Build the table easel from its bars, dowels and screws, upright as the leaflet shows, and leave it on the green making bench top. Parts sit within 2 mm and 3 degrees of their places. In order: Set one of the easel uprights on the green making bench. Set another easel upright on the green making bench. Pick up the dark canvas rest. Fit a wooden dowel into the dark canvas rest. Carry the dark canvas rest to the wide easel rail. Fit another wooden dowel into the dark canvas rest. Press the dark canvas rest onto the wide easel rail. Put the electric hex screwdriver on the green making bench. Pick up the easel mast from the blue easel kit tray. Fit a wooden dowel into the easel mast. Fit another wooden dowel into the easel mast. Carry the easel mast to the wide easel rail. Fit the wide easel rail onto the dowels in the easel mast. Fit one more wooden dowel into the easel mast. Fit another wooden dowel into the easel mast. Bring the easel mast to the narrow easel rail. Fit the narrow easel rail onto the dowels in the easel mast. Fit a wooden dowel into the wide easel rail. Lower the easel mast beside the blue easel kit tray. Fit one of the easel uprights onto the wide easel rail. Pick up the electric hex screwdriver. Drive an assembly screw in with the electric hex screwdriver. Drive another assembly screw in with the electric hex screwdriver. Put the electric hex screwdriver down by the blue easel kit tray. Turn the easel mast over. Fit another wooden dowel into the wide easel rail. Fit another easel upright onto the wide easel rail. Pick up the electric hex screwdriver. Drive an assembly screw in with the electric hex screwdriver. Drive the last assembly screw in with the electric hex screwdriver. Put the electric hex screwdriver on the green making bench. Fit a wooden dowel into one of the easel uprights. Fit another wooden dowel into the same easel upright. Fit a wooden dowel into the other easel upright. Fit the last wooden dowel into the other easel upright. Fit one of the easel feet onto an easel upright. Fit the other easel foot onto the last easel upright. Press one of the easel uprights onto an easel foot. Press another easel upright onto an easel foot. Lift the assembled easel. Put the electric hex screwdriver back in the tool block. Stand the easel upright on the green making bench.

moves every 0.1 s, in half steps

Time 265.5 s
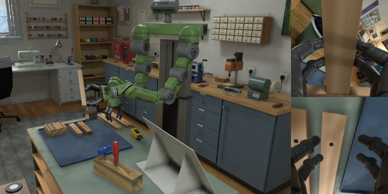C516 R452666691498600499424498435062t518461647i518538647m482538646r482461647e495628752 L420602606404511475477420555042t518530644i518471644m482471644r482529645e540616667

R533524501505538496500 Li502560456m502560454r502439455
R518512501501520497500 Li502560456m502560454r502439455
Li502560456m502560454r502439455
Li502560456m502560454r502439455
Li502560456m502560454r502439455
Li502560456m502560454r502439455
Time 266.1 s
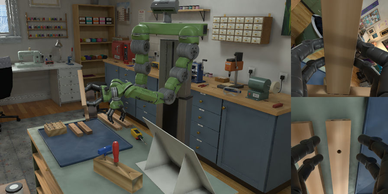C516 R455669691500600500417500445062t518461647i518538647m482539646r482461647e496628753 L420602606404511475477420555042t518530644i518471644m482471644r482529645e540616667

Li502560456m502560454r502439455
Li502560456m502560454r502439455
R501498502 Li502560456m502560454r502439455
Li502560456m502560454r502439455
Li502560456m502560454r502439455
Li502560456m502560454r502439455
Li502560456m502560454r502439455
R503500501 Li502560456m502560454r502439455
R504506500 Li502560456m502560454r502439455
R504512500 Li502560456m502560454r502439455
R506520499 Li502560456m502560454r502439455
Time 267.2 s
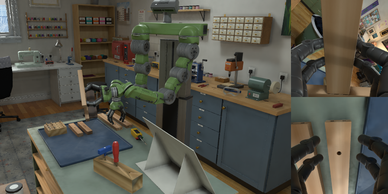C516 R455671691500600500417500445062t518461647i518538647m482539646r482461647e496628753 L420602606404511475477420555042t518530644i518471644m482471644r482529645e540616667

R506526499 Li502560456m502560454r502439455
R506530499 Li502560456m502560454r502439455
R504530500 Li502560456m502560454r502439455
R503528501 Li502560456m502560454r502439455
R503522501 Li502560456m502560454r502439455
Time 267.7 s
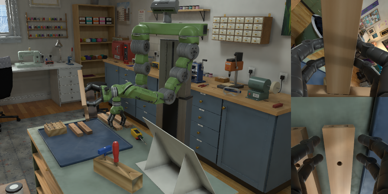C516 R455679690500600500417500445062t518461647i518538647m482539646r482461647e497629754 L420602606404511475477420555042t518530644i518471644m482471644r482529645e540616667

R503514501 Li502560456m502560454r502439455
R501506502 Li502560456m502560454r502439455
R501502502 Li502560456m502560454r502439455
Li502560456m502560454r502439455
Li502560456m502560454r502439455
Rt500505500i500495500m500496500r500505500 Li502560456m502560454r502439455
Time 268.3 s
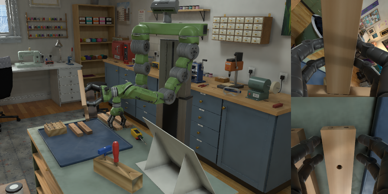C516 R455681690500600500417500445062t518461647i518538647m482539646r482461647e497629755 L420602606404511475477420555042t518530644i518471644m482471644r482529645e540616667

Rm500495500 Li502560456m502560454r502439455
Rt500505500i500495500m500495500r500505500 Li502560456m502560454r502439455
Rt500505500i500495500m500495500r500505500 Li502560456m502560454r502439455
Rt500505500i500495500m500495500r500505500 Li502560456m502560454r502439455
Rt500505500i500495500m500495500r500505500 Li502560456m502560454r502439455
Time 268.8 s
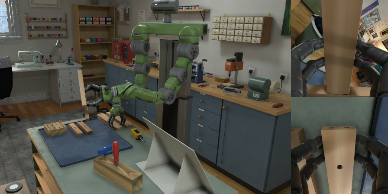C516 R455681690500600500417500445048t518468647i518532647m482532647r482468647e497629755 L420602606404511475477420555042t518530644i518471644m482471644r482529645e540616667

Rt500501500i500499500m500499500r500501500 Li502560456m502560454r502439455
Rt500517495i500475492m500476493r500524493 Li502560456m502560454r502439455
Rt500536484i500451474m500451475r500549475 Li502560456m502560454r502439455
Rt500550469i500437451m500437452r500563451 Li502560456m502560454r502439455
Li502560456m502560454r502439455
Rt500548471r500561453 Li502560456m502560454r502439455
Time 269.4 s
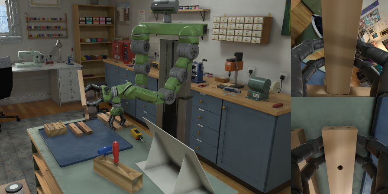C516 R455681690500600500416500445042t518472645i518530646m482530646r482472645e497629755 L420602606404511475477420555042t518530644i518471644m482471644r482529645e540616667

Li502560456m502560454r502439455
Li502560456m502560454r502439455
R503498501500500500500 Li502560456m502560454r502439455
R503494501 L504498505505500502500i502560456m502560454r502439455
R503486501 L510504513513502505500i502560456m502560454r502439455
R503474501 L518518527524504509500i502560456m502560454r502439455
R503456501 L527542541538508512500i502560456m502560454r502439455
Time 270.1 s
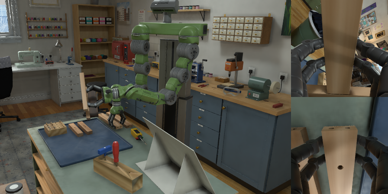C516 R455677690500600500416500445042t518472645i518530646m482530646r482472645e497629755 L422605609403509478481413545042t518530644i518471644m482471644r482529645e542617668

R497442503500496500500 L532564547546510515500i502560456m502560454r502439455
R483438505502490499500 L530582544543510514500i502560456m502560454r502439455
R462442508503478501500 L526596539538508512500i502560456m502560454r502439455
R435450511503460501500 L519604533533508510500i502560456m502560454r502439455
R412456514503448501500e461470460 L517606528529508507500i502560456m502560454r502439455e509508505
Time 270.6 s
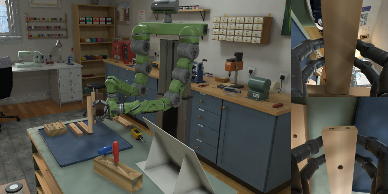C516 R445663692501600499430500428042t518472645i518530645m482530646r482472645e493627749 L428630620401505488494401514042t518530644i518471644m482471644r482529645e551624675

R402456515501440502500e455456461 L515602524525506507500i502560456m502560454r502439455
R400454516502434504500e449446463 L514594522521504504500i502560456m502560454r502439455e497500499
R400450511502430504500e443440464 L512582519516504502500i502560456m502560454r502439455
R404446505502426504500t501547473m500438452r500560454e438436464 L509568511510502502500i502560456m502560454r502439455e484496488
R410442494500422504500e436436463 L504552505i502560456m502560454r502439455e480492485
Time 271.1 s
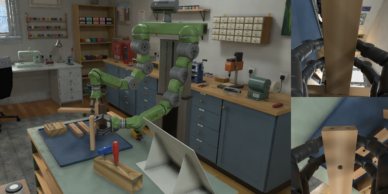C516 R418651694502600499487499401042t519472645i518530645m482530646r482471645e478613739 L430653624400503492497400500042t518530644i518471644m482471644r482529645e550623674

R421444484500418504500e437442462 L503540501i502560456m502560454r502439455
R433440471501416506500e441442460 L502524499i502560456m502560454r502439455
R451440458500414504500 L503516501i502560456m502560454r502439455
R469438444498414505500 L503508503i502560456m502560454r502439455
R488438433498416505500 L503504503i502560456m502560454r502439455
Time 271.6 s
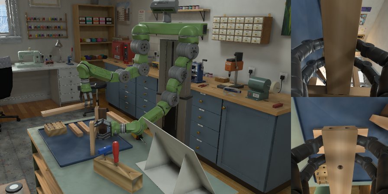C516 R403636683502600500560499420042t519472644i518530645m482530646r482471645e463596729 L430659624400503492497400500042t518530644i518471644m482471644r482530645e547621671

R505440421498416505500 Li502560456m502560454r502439455
R517442414497418503500 Li502560456m502560454r502439455
R525444408497422503500 Li502560456m502560454r502439455
R532446408496426502500 Li502560456m502560454r502439455
R536452412496432502500 Li502560456m502560454r502439455
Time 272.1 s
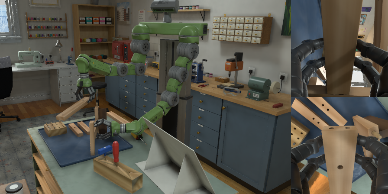C516 R409622660501600501598499481042t519472644i518530645m482530646r482471645e459582715 L430659624400503492497400500042t518530644i518471644m482471644r482530645e546621671

R533460426496444502500 Li502560456m502560454r502439455
R526470449496462502500 Li502560456m502560454r502439455
R516480471496478502500 Li502560456m502560454r502439455
R509490490t499546474m500438451r500561454 Li502560456m502560454r502439455
Li502560456m502560454r502439455
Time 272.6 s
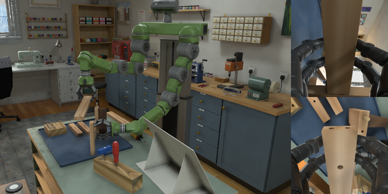C516 R413618650500600501600500507042t518472645i518530645m482530646r482471645e460575707 L430659624400503492497400500042t518530644i518471644m482471644r482530645e547621671

Li502560456m502560454r502439455
R501496502 Li502560456m502560454r502439455
R501496502496500500500 Li502560456m502560454r502439455
Li502560456m502560454r502439455
Li502560456m502560454r502439455
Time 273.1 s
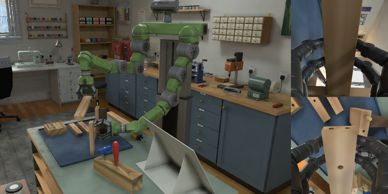C516 R413618650500600500600500506042t518472645i518530645m482530646r482471645e460576708 L430659624400503492497400500042t518530644i518472644m482472644r482530645e547621671

R503500503 Li502560456m502560455r502439455
R503504503 Li502560456m502560455r502439455
R503504503497500499500 Li502560456m502560455r502439455
Li502560456m502560455r502439455
R501496502 Li502560456m502560455r502439455
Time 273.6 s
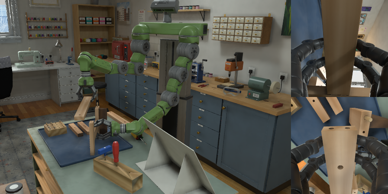C516 R413619650501600500600499506042t518472645i518530645m482530646r482471645e460576708 L430659624400503492497400500042t518530644i518472644m482471644r482530645e546621671

Li502560456m502560455r502439455
Li502560456m502560455r502439455
Li502560456m502560455r502439455
Li502560456m502560455r502439455
R506496504 Li502560456m502560455r502439455
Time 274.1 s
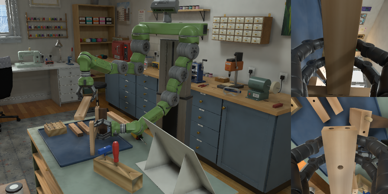C516 R413619650501600499600499506042t518472645i518530645m482530646r482471645e460576708 L430659624400503492497400500042t518530644i518472644m482471644r482530645e546621671

R513496510496500500500 Li502560456m502560455r502439455
R522498516 Li502560456m502560455r502439455
R530500524496502500500 Li502560456m502560455r502439455
R537500530496502500500 Li502560456m502560455r502439455
R539502533495502498500 Li502560456m502560455r502439455
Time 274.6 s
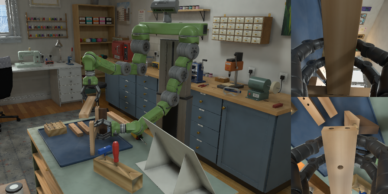C516 R420619655501600497600500506042t518472645i518530645m482530646r482471645e465580714 L430659624400503492497400500042t518530644i518472644m482471644r482530645e546621671

R538502531 Li502560456m502560455r502439455
R534502529496500500500 Li502560456m502560455r502439455
R529504522496500500500 Li502560456m502560455r502439455
R522508516 Li502560456m502560455r502439455
R513510510 Li502560456m502560455r502439455
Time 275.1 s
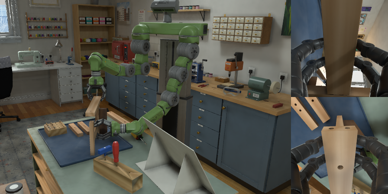C516 R427621661501600495600499505042t518472645i518530645m482530646r482471645e471584721 L430659624400503492497400500042t518530644i518472644m482471644r482530645e546621671

R504512505 Li502560456m502560455r502439455
R501508502 Li502560456m502560455r502439455
R501506502 Li502560456m502560455r502439455
R503506501 Li502560456m502560455r502438455
R503508501 Li502560456m502560455r502438455
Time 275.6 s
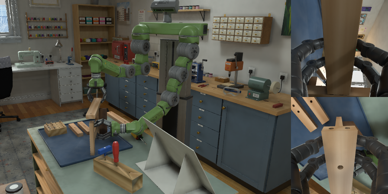C516 R427624661501600495600499505042t518472645i518530645m482530646r482471645e472586722 L430659624400503492497400500042t518530644i518472644m482472644r482530645e546621671

R503510501 Li502560456m502560455r502438455
R503514501 Li502560456m502560455r502438455
R503518501 Li502560456m502560455r502438455
R503522501e501510502 Li502560456m502560455r502439455
R503526501 Li502560456m502560455r502439455
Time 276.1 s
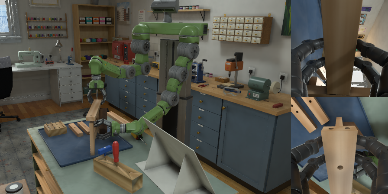C516 R427627661501600495600499505042t518471644i518530645m482530646r482471645e472588722 L430659624400503492497400500042t518530644i518471644m482471644r482530645e546621671

R503530501 Li502560456m502560455r502439455
R503534501t500546475i500438454 Li502560456m502560455r502439455
R503538501 Li502560456m502560455r502439455
R503540501t500547473i500438455m500438454 Li502560456m502560455r502439455
R503542501 Li502560456m502560455r502439455
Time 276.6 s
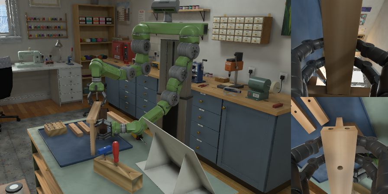C516 R427631661500600494600500505042t518471644i518530644m482530645r482471645e472590723 L430659624400503492497400500042t518530644i518471644m482471644r482530645e546620671

R501540502 Li502560456m502560455r502439455
R503538501 Li502560456m502560455r502439455
R503538501 Li502560456m502560455r502439455
Li502560456m502560455r502439455
Li502560456m502560455r502439455
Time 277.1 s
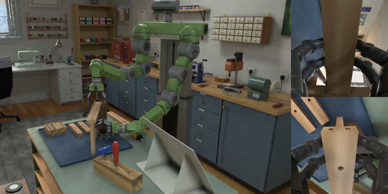C516 R426631661500600493600500505042t518472643i518530644m482530645r482472644e472591723 L431659624400503492497400500042t518530644i518471644m482471644r482530645e546620671

Li502560456m502560455r502439455
Li502560456m502560455r502439455
R503528503 Li502560456m502560455r502439455
R503518503 Li502560456m502560455r502439455
R503506501 Li502560456m502560455r502439455
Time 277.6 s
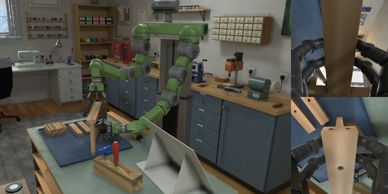C516 R427631661500600494600500505042t518472643i518530645m482530645r482472645e472591723 L430659624400503492497400500042t518530644i518472644m482472644r482530645e546621671

R503498503504500498500t501543478i500441461m500441461r500557462 Li502560456m502560455r502439455
R503494503t500521493i500468489m500468489r500531489 L501500502i502560456m502560455r502438455
Rt499500500i500499500m500500501r500501500 Li502560456m502560455r502438455
Rt499499500i500501500m500501500r500499500 Li502560456m502560455r502438455
Rt500499500m500501500 Li502560456m502560455r502438455
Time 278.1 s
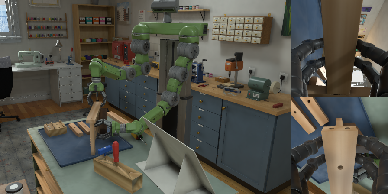C516 R427631661501600495600499505048t517469644i518533646m482533646r482469645e472590723 L430659624400503492497400500042t518530644i518472644m482472644r482530645e547621671

R503498501t500499500i500501500m500501500r500500499 Li502560456m502560455r502438455
Rt500497500i500502500m500502500r500498500 Li502560456m502560455r502438455
Rt501493501i500505500m500506500r500493501 Li502560456m502560455r502438455
Rt501493501i500505500m500505500r500491501 Li502560456m502560455r502438455
Rt501496502i500504501r500494501 Li502560456m502560455r502438455
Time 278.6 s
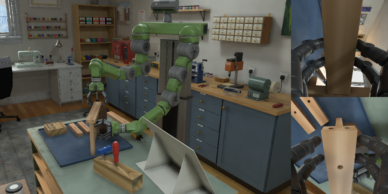C516 R427630661501600495600499505059t518462645i518537646m482538646r482462646e472590723 L430659624400503492497400500042t518530644i518472644m482472644r482530645e547621671

Rr500498500 Li502560456m502560455r502438455
Rt500500501 Li502560456m502560455r502438455
Li502560456m502560455r502438455
Li502560456m502560455r502438455
Li502560456m502560455r502438455
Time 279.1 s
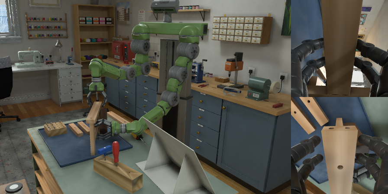C516 R427630661501600495600499505061t518462647i518539647m482538646r482461646e472590723 L430659624400503492497400500042t518530644i518472644m482472644r482530645e547621671

Li502560456m502560455r502438455
Li502560456m502560455r502438455
R503494501 Li502560456m502560455r502438455
R501486502 Li502560456m502560455r502438455
R503474503i500499500r500501500 Li502560456m502560455r502438455
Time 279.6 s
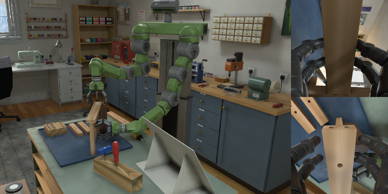C516 R427629661501600495600499505061t518462647i518539647m482538646r482461646e472589722 L430659624400503492497400500042t518530644i518472644m482472644r482530645e547621671

R505460502 Li502560456m502560455r502438455
R523458503500498500500 Li502560456m502560455r502438455
R546466506498494501500 Li502560456m502560455r502438455
R575480511497492499500e536512523 Li502560456m502560455r502438455
R596494515497490499500e547526532 Li502560456m502560455r502438455
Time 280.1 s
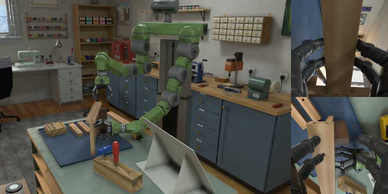C516 R439621663501600493600500509061t518462647i518538647m482538646r482462646e477586726 L430659624400503492497400500042t518530644i518472644m482472644r482530645e547621671

R609508514497488499500e549532537 L501488502i502560456m502560455r502438455
R610516511497488499500 L501468502i502560456m502560455r502438455
R608526507497488499500 L504448494500504500500i502560455m502560454r502439455
R606536504497486499500 L514436481499510503500i502560455m502561454r502439455
R601548497496486500500 L531442467500518504500t501453475i502560456m502561455r502439456
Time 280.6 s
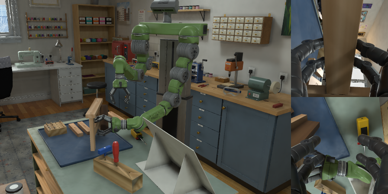C516 R466627664501599490598501521061t518462647i518538647m482538646r482462646e489596736 L432651622400503497497400501042t518530644i518471644m482471644r482529645e550623673

R593562488495486498500 L550452454503526501500i502560456m502561455r502439456
R581572480497486497500e515554509 L543466459504522500500i502560455m502561454r502439455e498486466
R571580473497486497500 L523482479502512499500i502560455m502561454r502439455e495488474
R561588469495488498500 L505492496i502560455m502560454r502439455e494494487
R550590469495488498500 Li502561455m502560454r502439455
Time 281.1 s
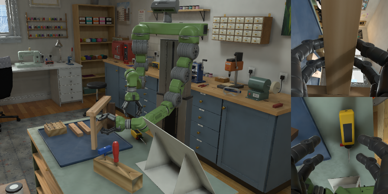C516 R485648657503599487595501532061t518462647i518538647m482538646r482462646e493610738 L439646616401504510496400501042t518529644i518471644m482471644r482529645e551621666

R544590470495488498500 L500494504503500501500i502560455m502560454r502439455
R537584471494490496500 Li502560455m502560454r502439455
R528568475495492498500 Li502560455m502560454r502439455
R519546483 Li502560455m502560454r502439455
R511526491497498499500 Li502560455m502560454r502439455
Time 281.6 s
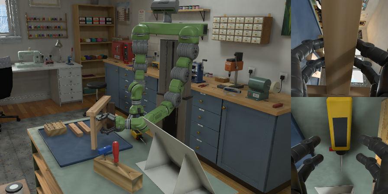C516 R493666651505599485592501539061t518462647i518538647m482538646r482462646e494618736 L439646616401503509497400500042t518529644i518471644m482471644r482529645e551621666

Li502560455m502560454r502439455
Li502560455m502560454r502439455
Li502560455m502560454r503439455
Li502560455m502560454r503439455
Li503560455m502560454r503439455
Li503560455m502560454r503439455
L501496502i503560455m502560454r503439455
